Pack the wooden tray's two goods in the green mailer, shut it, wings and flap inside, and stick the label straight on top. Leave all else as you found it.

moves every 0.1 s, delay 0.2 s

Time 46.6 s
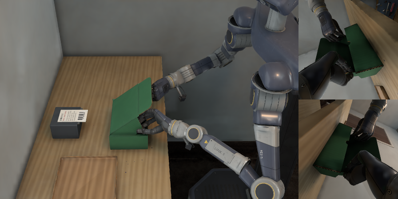C538 R492740553403523506490483402000t515531623i520542622m504546625r487550622l472562609e599739630 L493740506403523491513517402000t515469623i520458622m505455624r487451622l472436609e602739433

R501503501500500502500 L501503500500500502500
R500500501500500499500 L500499499501499499500
R499496501499500495500 L499495499501499495500
R498492501499501492500 L498491499501500492500
R497488501500501489500 L497488499500500489500
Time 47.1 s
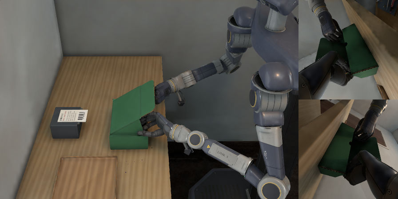C538 R492740553403522506491483402000t515531623i520542622m505546625r487550622l473560608e600740629 L493740506403523490514517402000t515469623i520458622m505455624r487451622l472436608e604740435

R497487500500500488500 L497486499501500489500i498514492m501511493r500502500
R497489500500500490500i498485491m501488492 L498488500501500491500
R499492500499501493500 L500491501501499493500
L501495500
hold
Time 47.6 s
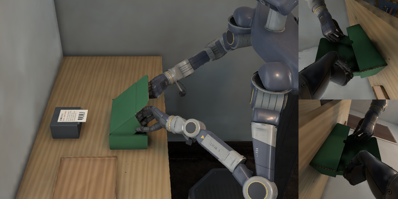C538 R491735553408538506487485402000t515531623i520541622m504545624r487550622l473560608e584728639 L492735506408539490516515402000t515469623i520458622m504455624r487451623l472436608e588729424

R501499501500500500500i498485491r500499500
R501500501 L501499500
L500499500500500500500
hold
R501500500t506531486m502487491r501498500 L501500500
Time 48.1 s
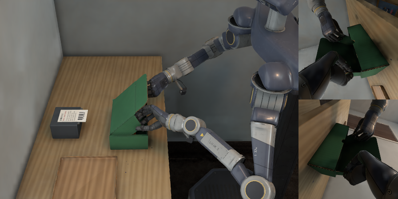C538 R491735553408538506488486402000t515531623i520541622m504546624r487550623l473560608e583727640 L492735506408539490516514402000t515469623i520458622m504455624r487451623l472436608e587729423

Rt503518495i499491496m501493496r500499500 Lt503483495i499508496m501507496r500501499
R502500500t500502500i500499500m500499500r500500499 L502499500t500498500i500501500m500501500r500501500
Rt500499500i500501500m500501500r500502500l500502500 L503499500t500501500i500499500m500499500r500498500l500499500
R503499500t500498500i500504501m500503500r500503500l500503500 Lt500502500i500497501m500497500r500497500l500497500
R507499500t500498499i500505500m500504500r500504500l500504500 L506500501500500501500t500502499i500496500m500496500r500496500l500496500
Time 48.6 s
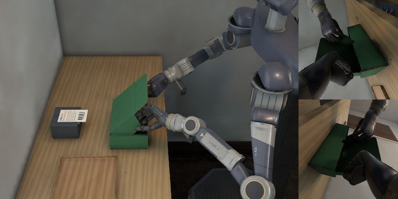C538 R491735553408538506487486402002t514528624i520542622m504547625r487551623l472561608e583728640 L492735506408539490516514402002t515472624i520457623m504454624r487450623l471436609e588729423

R513498500499500501500t501495499i501513501m500511500r500510499l500507500 L514500502500500502500t500505500i501488501m500493499r500491500l499493500
R520497499500500502500t501487500i501527501m500525502r500519499l500513501 L521498503501500502500t500513500i501479502m500475502r500482499l500486501
R524496498500500502500t501480500i501533502m500525501r501521500l498522501 L527494504501499501500t500511501i501478502m500479501r501485499l501490500
R523493504500500499500t500477501i500533502m500529500r501522500l500524499 L527486507502498497500t500505501i500483502m500485501r501491499l502494500
R518487517501500494500t500483500i500523501m500519499r500521500 L522475511504496490500t500497501i500491501m500495500r501493499l501501500
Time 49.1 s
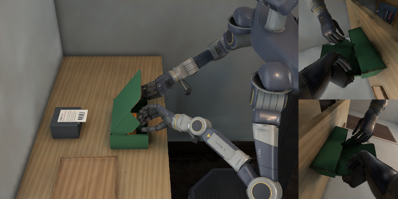C538 R499734553407536506488485402038t515515624i521567624m504569626r487569622l471577610e591730639 L500734507407536490516516403033t515483624i521438625m504433626r487434622l471422609e597733425

R511482529501501489500t500493500m500514499r500515499l502506498e494448536 L518468514504496485500t500495500m500498500l501503500
R503479535501501485500t500501500i500505500e491435536 L516468515504496484500t500496500i500498500r500497500
R499478535502500484500t500503500e494428531 L516470513504495485500l500502500
R499479531501500485500t500503500r500501500e499429522 L515473511504495487500e443491521
R499481529501501487500e505434514 L513474509504496489500e444481518
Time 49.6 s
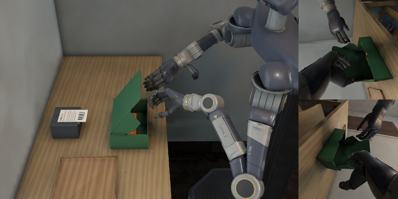C538 R503725570418557508484491402073t515502624i521590625m504590625r488591621l473592608e590702655 L512718515422561487529518406036t515479624i521428626m504428625r488427622l472425609e576734433

R498483529501501487500e507442507 L511475509505496489500e447477520
R495484527500501486500 L510476510506495490500
R493484526500501486500e503477499 L508476510507493491500
R486488520498501486500e490498499 L505479510509492494500
R476497511495500484500e471503497 L500484509512491498500
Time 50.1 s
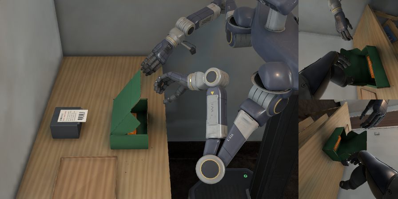C538 R501717584433574511481497402072t515503624i521590625m504590625r488591621l473592608e593675659 L517707519435575488540521411036t515479624i521428626m504428625r488427622l472425609e548722444

R464505499493500483500e453507493 L496489507514489502500
R457513489491501484500e444512487 L493493505514488505500
R453517484490502485500e444516482 L492495505514489506500e504507505
R453518483490502486500e446518476 L493496505513489506500e507514509
R453518483490501486500e448519471 L493496505513489506500e508517512
